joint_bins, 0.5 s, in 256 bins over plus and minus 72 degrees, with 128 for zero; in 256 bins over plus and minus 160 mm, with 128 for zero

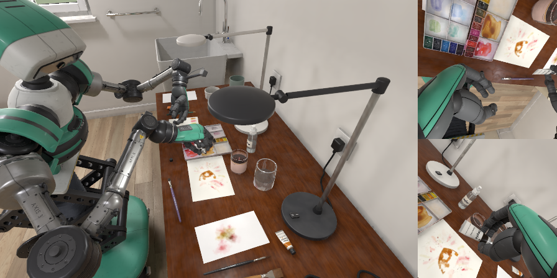R joints 76 61 -62 134 32 -71 55, 541 -137 149, 36 -1 -93, 90 25 35, 15, tips 15 31 125, 23 62 125, 6 60 125, -10 42 59, -22 40 54. L joints 61 32 -31 100 96 -102 112, 470 35 172, -47 -87 -17, -21 -7 97, 17, tips 15 -30 124, 24 -63 126, 7 -63 125, -10 -40 66, -21 -39 59. Torso joints 148. Camera 456 -689 654, 15 76 -64, 98 -21 -3

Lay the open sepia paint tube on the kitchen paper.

113 167 133 125 135 166 124 0 128 128 128 128 128 128 128 128 128 128 128 128 128 128 128 141 109 94 126 90 129 112 47 128 128 128 128 128 128 128 128 128 128 128 128 128 128 128 128
